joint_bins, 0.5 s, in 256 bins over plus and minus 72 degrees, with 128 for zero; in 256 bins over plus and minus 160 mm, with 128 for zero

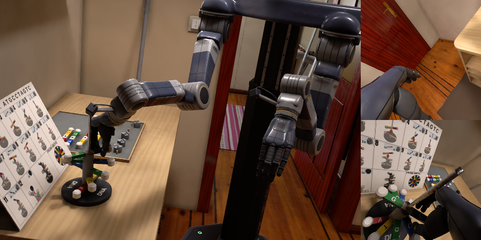R joints -7 53 24 47 -58 -104 98, 567 -349 893, 1 -3 -100, -42 -91 2, 29, tips 14 25 124, 24 69 126, 7 69 126, -10 41 64, -22 40 57. L joints -9 18 -5 114 -7 -96 12, 472 126 951, 0 0 -100, -100 0 0, 96, tips 15 12 123, 21 -106 124, 4 -106 125, -13 -107 122, -28 -104 102. Torso joints 615. Base. Camera 1460 254 1417, -87 -35 -35, -41 90 12

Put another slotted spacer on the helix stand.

127 127 127 135 128 124 124 76 128 128 128 128 128 128 128 128 128 128 128 129 128 128 129 128 128 128 128 128 128 128 255 128 128 128 128 128 128 128 128 128 128 128 128 128 128 128 128 128 128 128
